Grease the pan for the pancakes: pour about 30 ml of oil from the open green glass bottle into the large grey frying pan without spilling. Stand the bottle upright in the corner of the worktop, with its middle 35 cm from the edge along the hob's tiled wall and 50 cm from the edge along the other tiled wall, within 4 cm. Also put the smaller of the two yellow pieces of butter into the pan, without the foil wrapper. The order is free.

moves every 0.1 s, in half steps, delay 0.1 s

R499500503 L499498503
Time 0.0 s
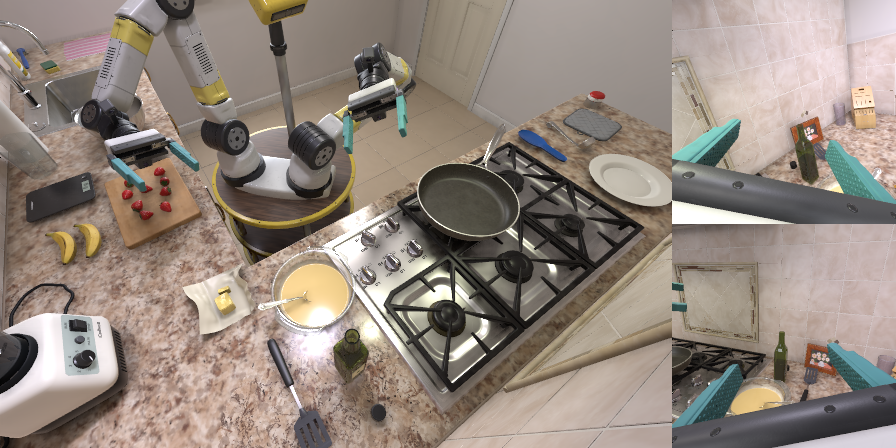C554 R410611367576510436440473425110e393560478 L519599377494513401411544511110e554639510

R486500503500504500500 L496492502502494499500
R463498504500510500500 L493480499501486497500
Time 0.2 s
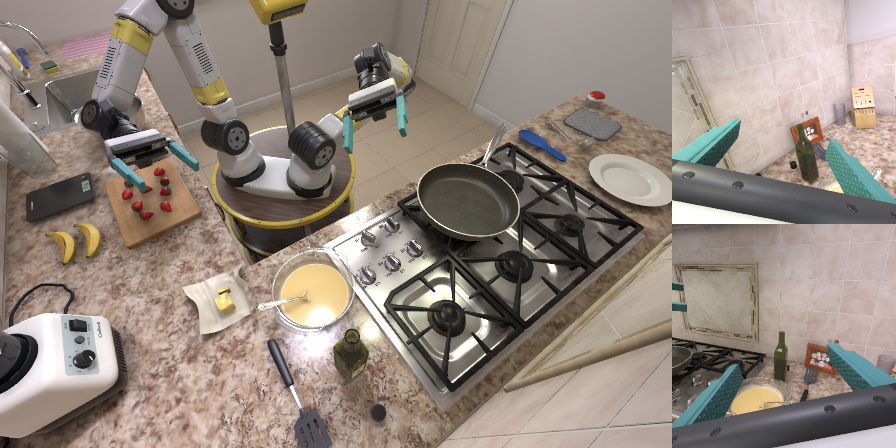C554 R410611367576510436440474425110e393560478 L520598377495513401411544510110e554639510

R435498506500518500500 L486466496502478495500
R412500506500526500500 L483458493503470494500
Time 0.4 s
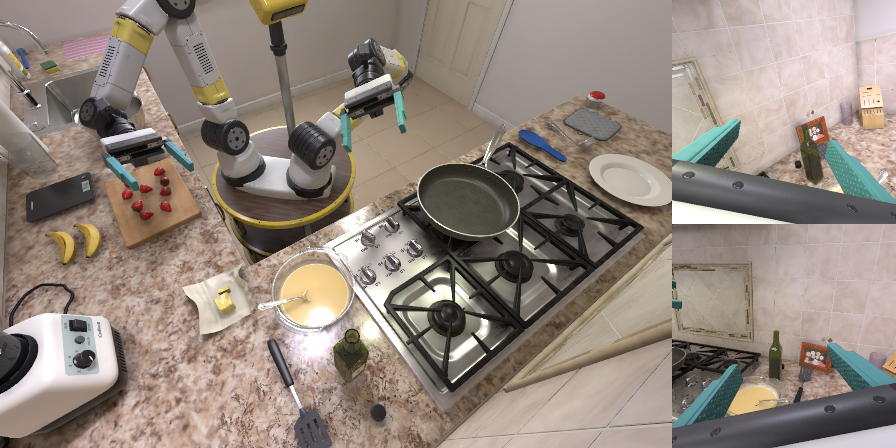C554 R405611367573510432436473428110e394560478 L519596377502513401411545505110e551634512

R399500511500530500500 L475458484503466494500
R397498515500530500500 L466462471503464494500
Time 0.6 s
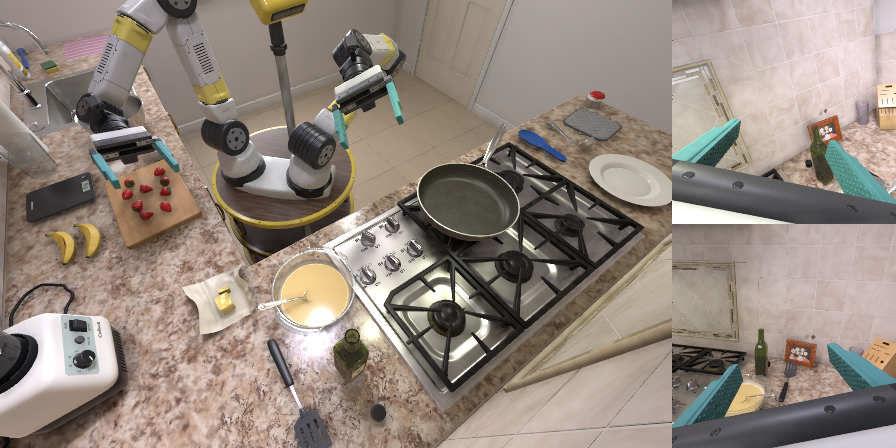C554 R394611368565510425429474435110e395560480 L517591375514515402412547494110e543620514

R398498521500530500500 L457474453504466495500
R401500526500530500500 L450488436503468496500
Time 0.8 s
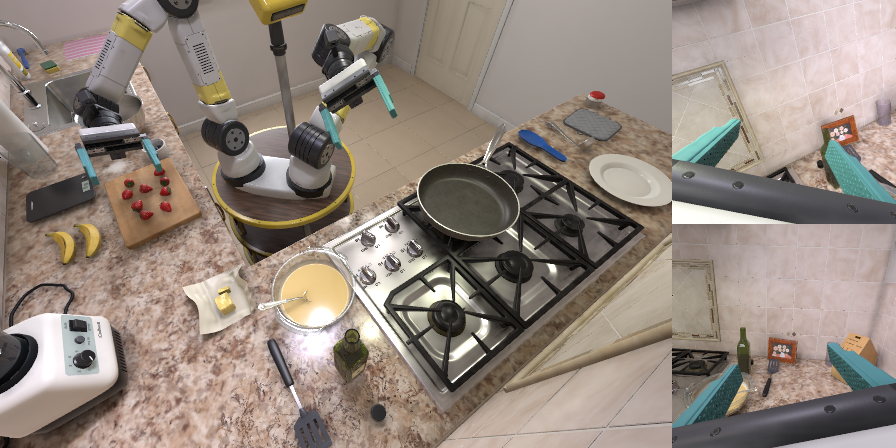C554 R383611370556510418422474444110e396560481 L512587371528516405414549483110e531604514

R403500531500530500500 L450508425501472497500e412374409
R404500536500530500500 L455526420500478500500
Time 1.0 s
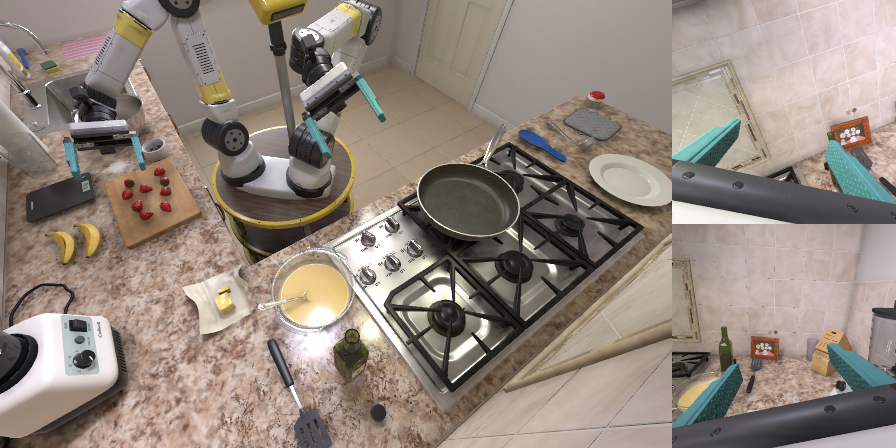C554 R372611373546510412416474453110e397560483 L507587363539517410418550474110e519588507

R411500541500530500500 L462540421500484504500
R418498542500528500500 L467550422501488506500
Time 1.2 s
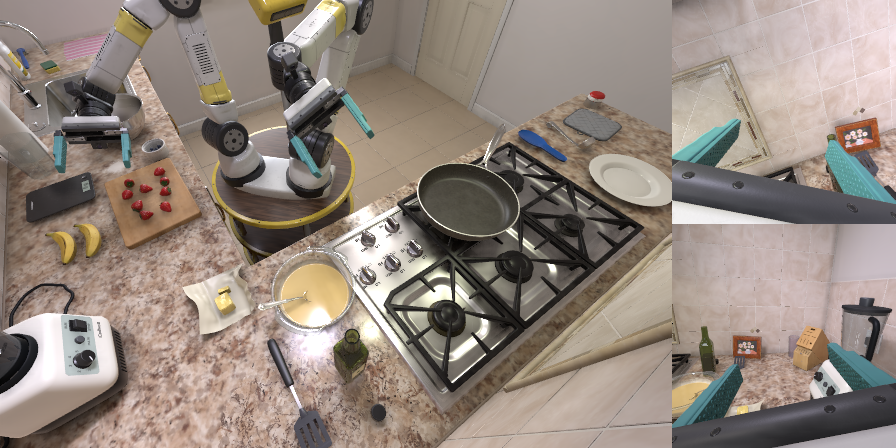C554 R361611377535509407411474463110e399560484 L502591354546518413420550468110e511576495

R436498537501522502500 L474560426500490509500
R453498527501514502500 L478568430501490511500
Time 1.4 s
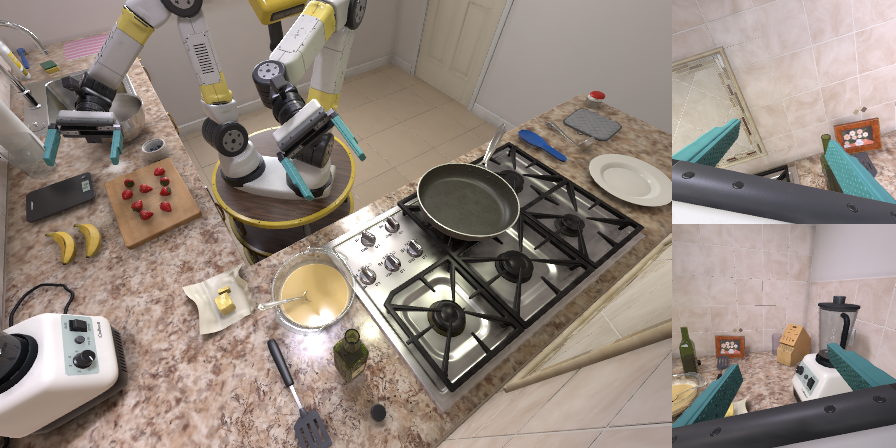C554 R352611381526510404407474473110e400561485 L498597345549520415420548465110e506569483

R473498517500508500500 L483574434502492512500
L485578438501494515500
